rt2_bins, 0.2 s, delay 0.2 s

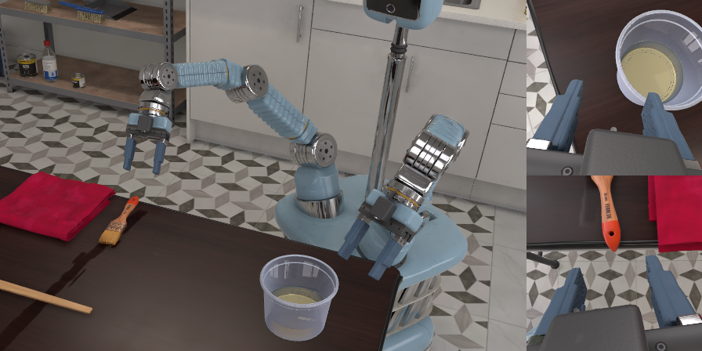R 687 -58 851, 43 48 -77, 75 -67 0, 61. L 523 544 932, 66 11 -74, 17 -98 0, 61. Camera 1167 1183 1625, -48 -71 -51, -85 52 6

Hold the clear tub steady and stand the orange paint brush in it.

0 140 141 121 128 128 128 125 128 129 128 128 128 128 89
